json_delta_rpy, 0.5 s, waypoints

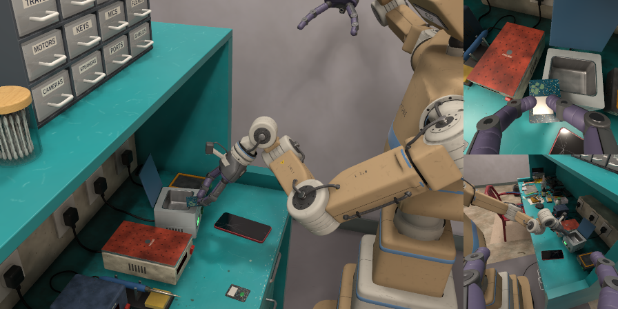R 314 -180 496, 21 84 -49, 96 -26 -5, 126, tips 0 -74 146, 0 74 147. L 551 174 137, 59 24 -77, 38 -93 0, 11, tips 0 15 145, 0 -13 145. Camera 219 1074 830, 23 -83 -51, -96 -28 1

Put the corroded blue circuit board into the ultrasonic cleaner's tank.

{"right": {"position": {"x": -0.1, "y": 0.4, "z": -0.2}, "rotation": {"roll": 0.0, "pitch": -0.1, "yaw": 0.1}}, "left": {"position": {"x": 64.7, "y": -33.4, "z": -16.9}, "rotation": {"roll": 0.0, "pitch": -0.4, "yaw": -11.8}, "grip": 0.00, "thumb": {"thumb_x": 0.0, "thumb_y": -4.6, "thumb_z": -1.6}, "index": {"index_x": 0.0, "index_y": 7.6, "index_z": -3.1}}}
